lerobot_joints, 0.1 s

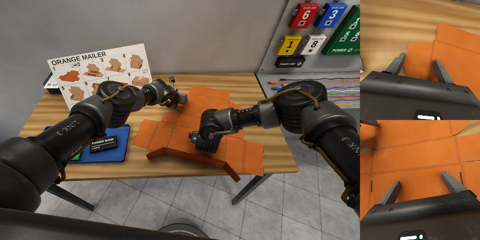R joints 76 2 -122 87 -54 -50 -4, 559 -48 18, 62 -2 -79, -3 -100 0, 103. L joints 70 -1 -119 32 -21 -11 -55, 780 96 18, 67 -12 -74, -13 -99 5, 73. Torso joints 860. Base. Head 7 53. Camera 119 12 698, 61 7 -79, 12 -99 0
{"right_j1.pos": 75.8, "right_j2.pos": 1.8, "right_j3.pos": -121.8, "right_j4.pos": 87.2, "right_j5.pos": -54.4, "right_j6.pos": -50.4, "right_j7.pos": -4.2, "right_grip.pos": 94, "left_j1.pos": 69.5, "left_j2.pos": -0.9, "left_j3.pos": -119.0, "left_j4.pos": 31.6, "left_j5.pos": -20.9, "left_j6.pos": -11.1, "left_j7.pos": -54.6, "left_grip.pos": 67, "t1.pos": 859.5, "forward.pos": 0.0, "left.pos": 0.0, "turn_left.pos": 0.0, "pan.pos": 7.0, "tilt.pos": 52.6}

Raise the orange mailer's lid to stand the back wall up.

{"right_j1.pos": 75.4, "right_j2.pos": 2.3, "right_j3.pos": -123.4, "right_j4.pos": 86.0, "right_j5.pos": -49.9, "right_j6.pos": -48.7, "right_j7.pos": -8.0, "right_grip.pos": 95, "left_j1.pos": 69.0, "left_j2.pos": -2.2, "left_j3.pos": -118.8, "left_j4.pos": 29.9, "left_j5.pos": -21.0, "left_j6.pos": -9.6, "left_j7.pos": -54.7, "left_grip.pos": 64, "t1.pos": 858.3, "forward.pos": 0.0, "left.pos": 0.0, "turn_left.pos": 0.0, "pan.pos": 6.9, "tilt.pos": 52.6}
